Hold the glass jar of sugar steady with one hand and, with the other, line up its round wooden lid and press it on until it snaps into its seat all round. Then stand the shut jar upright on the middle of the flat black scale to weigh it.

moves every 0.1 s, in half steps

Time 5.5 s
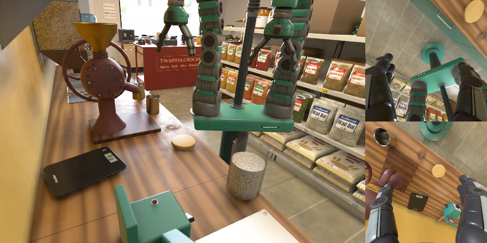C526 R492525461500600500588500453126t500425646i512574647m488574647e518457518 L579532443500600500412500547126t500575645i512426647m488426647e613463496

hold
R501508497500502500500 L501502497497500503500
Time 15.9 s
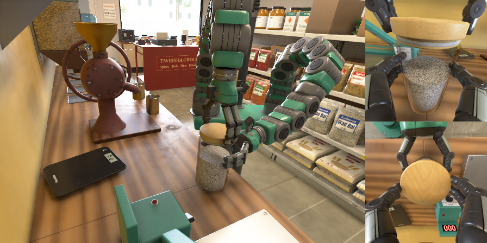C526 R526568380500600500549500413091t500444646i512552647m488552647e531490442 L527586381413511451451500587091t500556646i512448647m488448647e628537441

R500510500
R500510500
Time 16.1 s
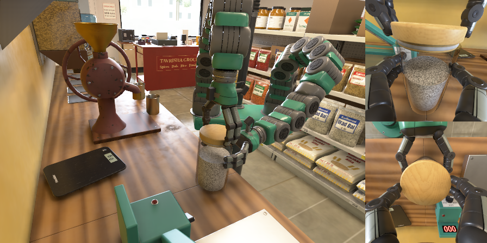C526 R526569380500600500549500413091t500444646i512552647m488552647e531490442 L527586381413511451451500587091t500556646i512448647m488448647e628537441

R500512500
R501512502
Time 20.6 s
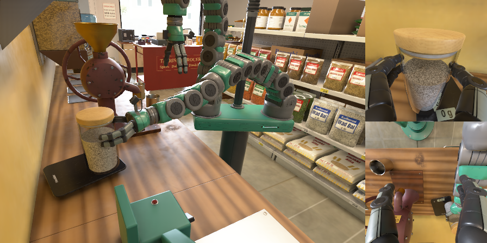C526 R491540463500600500549500413126t500425646i512574647m488574647e523461517 L439575385417511446445500584091t500556646i512448647m488448647e542546462

L408496507499496503500
L431496508
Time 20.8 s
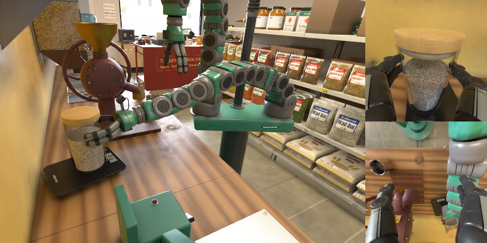C526 R491540463500600500549500413126t500425646i512574647m488574647e523461517 L429575386417511445445500583091t500556646i512448647m488448647e535553462

L459498503
L475490495
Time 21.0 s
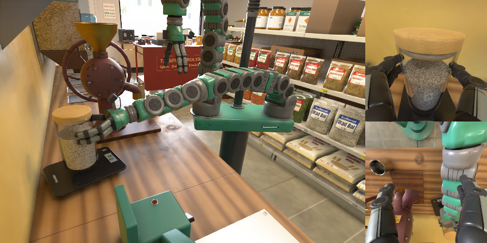C526 R491540463500600500549500413126t500425646i512574647m488574647e523461517 L424575387418511444444500583091t500556646i512448647m488448647e532558462

L481496500
L490496501
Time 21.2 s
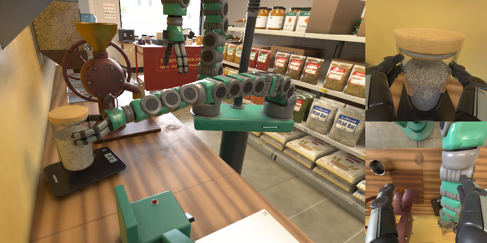C526 R491540463500600500549500413126t500425646i512574647m488574647e523461517 L422575386418511444443500582091t500556646i512448647m488448647e532563460

L494496506
hold
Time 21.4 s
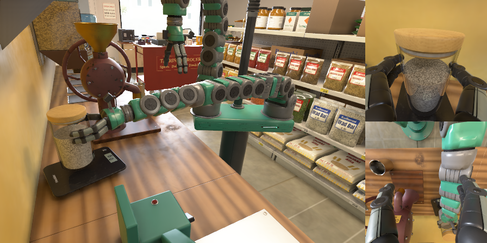C526 R491540463500600500549500413126t500425646i512574647m488574647e523461517 L421575387418511444444500583091t500556646i512448647m488448647e532564460

hold
R501500502 L501514497
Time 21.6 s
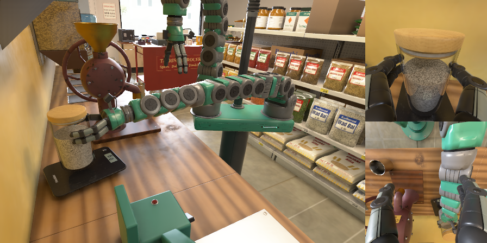C526 R491540463500600500549500413126t500425646i512574647m488574647e523461517 L421575387418510444444500583091t500556646i512448647m488448647e532564460

L500526500500500500500
L501530502
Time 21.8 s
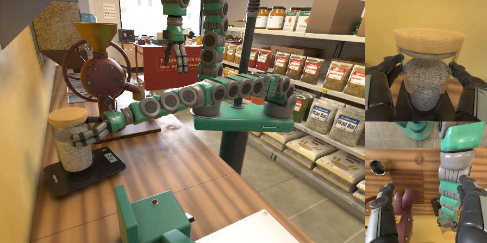C526 R491540463500600500549500413126t500425646i512574647m488574647e523461517 L421578387417510445444500583091t500556646i512448647m488448647e531564461

L501524497t500473499i500523499m500523499
L498516501t500491500i500508500m500508500
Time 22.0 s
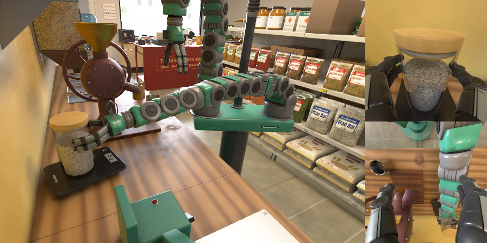C526 R491540463500600500549500413126t500425646i512574647m488574647e523461517 L421581387418511444444500583091t500556646i512448647m488448647e530566461

L500510500t500501500i500499500m500499500
R500500500 L500506500t500501500i500499500
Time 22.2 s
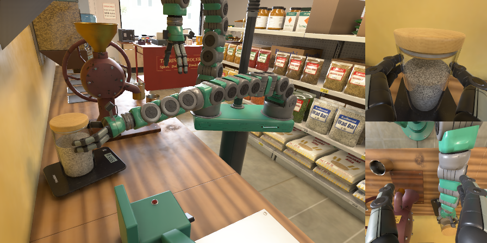C526 R491540463500600500549500413126t500425646i512574647m488574647e523461517 L421582387418510444444500583094t500558645i512447647m488447647e530566462

Lt500501500i500499500m500499500
Lt500502500i500498500m500498500
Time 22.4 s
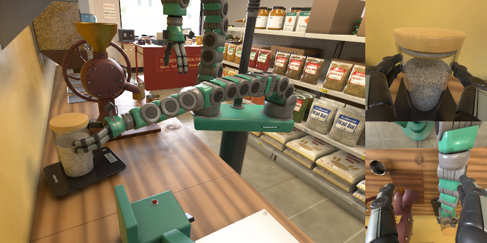C526 R491540463500600500549500413126t500425646i512574647m488574647e523461517 L421582387418510444444500583096t500559645i512446647m488446647e530567462

L500504500t500505500i500495500m500495500
Lt500509500i500488500m500489500
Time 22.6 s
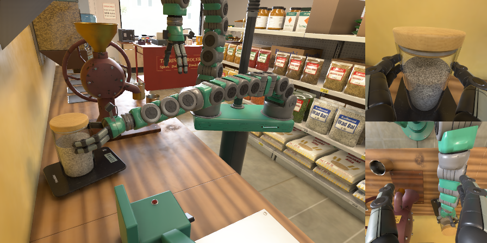C526 R491540463500600500549500413126t500425646i512574647m488574647e523461517 L421582387418510444444500583100t500561645i512444647m488444647e530567462

L502500499t500509501i500485500m500485500
L511498507t500510501i500486500
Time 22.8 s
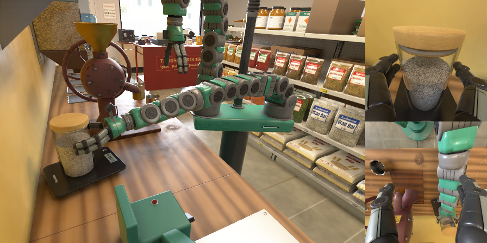C526 R491540463500600500549500413126t500425646i512574647m488574647e523461517 L421583387418510444444500583116t500567646i512434647m488435647e530567462

L525494517m500491500
L542492531t500505499e521432537
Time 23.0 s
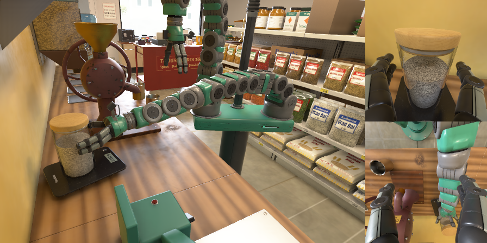C526 R491540463500600500549500413126t500425646i512574647m488574647e523461517 L423582389417510445444500583126t500573646i512427647m488428647e530563465

R500500500 L558484536e538420534
L569486545
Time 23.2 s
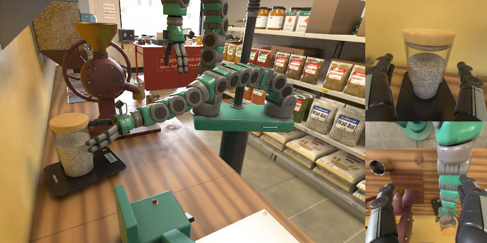C526 R491540463500600500549500413126t500425646i512574647m488574647e523461517 L429581392418510444444500583126t500574646i512426647m488426647e534555468

R500500500 L576480551t500501500
L574484552
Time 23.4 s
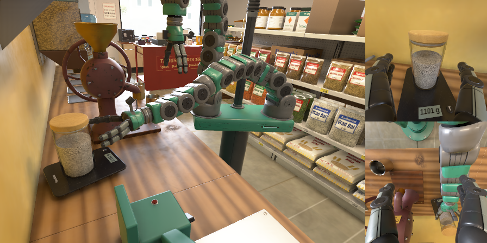C526 R491540463500600500549500413126t500425646i512574647m488574647e522461517 L437579397418509444444500583126t500575645i512426647m488426647e541547471

L566488548
L552492536
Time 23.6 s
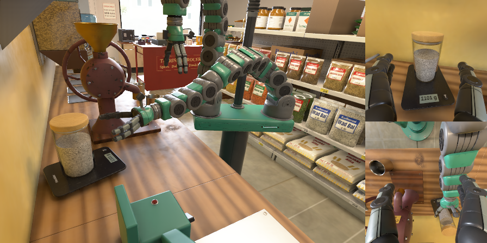C526 R491540463500600500549500413126t500425646i512574647m488574647e522461517 L444578402418510444444500583126t500575646i512426647m488426647e549543473

L535490524
L519494513
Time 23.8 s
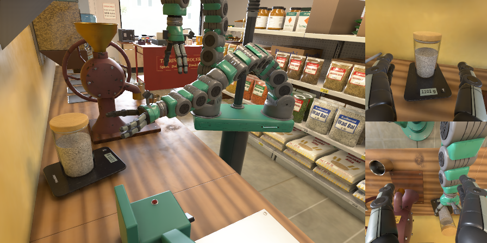C526 R491540463500600500549500413126t500425646i512574647m488574647e522461517 L448577405418510444444500583126t500575646i512426647m488426647e554540473

hold
hold
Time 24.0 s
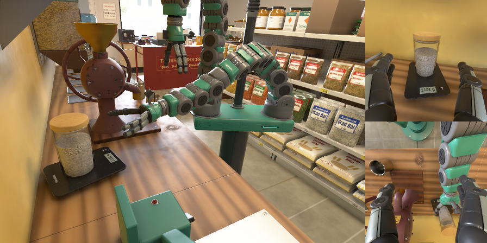C526 R491540463500600500549500413126t500425646i512574647m488574647e523461517 L449576406418510444444500583126t500575646i512426647m488426647e555540473

hold
hold
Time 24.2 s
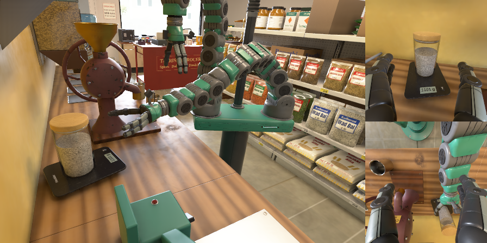C526 R491540463500600500549500413126t500425646i512574647m488574647e523461517 L449576406418510444444500583126t500575646i512426647m488426647e555540473

hold
hold
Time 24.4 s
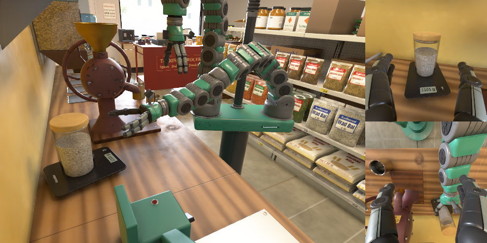C526 R491540463500600500549500413126t500425646i512574647m488574647e523461517 L449576406418510444444500583126t500575646i512426647m488426647e555540473

L502500499
hold
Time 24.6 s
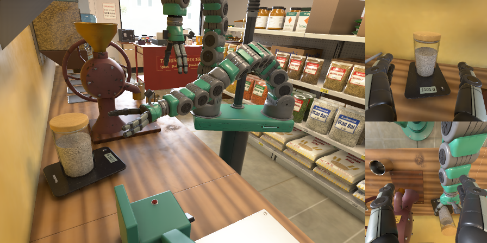C526 R491540463500600500549500413126t500425646i512574647m488574647e523461517 L449576406418510444444500583126t500575646i512426647m488426647e555540473

hold
hold
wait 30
done
